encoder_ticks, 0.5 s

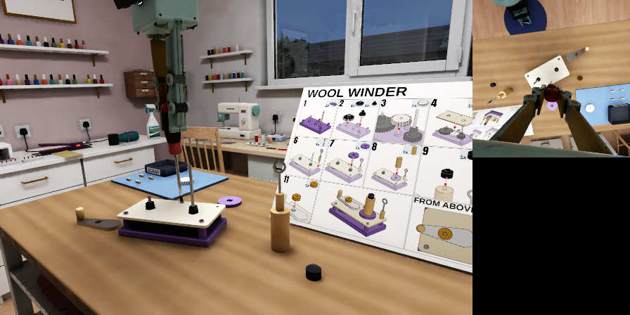R joints -10 26 117 0 37 -145, 661 109 218, 0 0 -100, 42 91 0, 31. Torso joints 160. Base. Camera 208 -296 270, 84 49 -22, 50 -87 -4
1937,2339,3383,2049,2469,394,31,160,0,0,2048

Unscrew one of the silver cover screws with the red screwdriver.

1939,2341,3385,2051,2467,113,0,160,0,0,2048
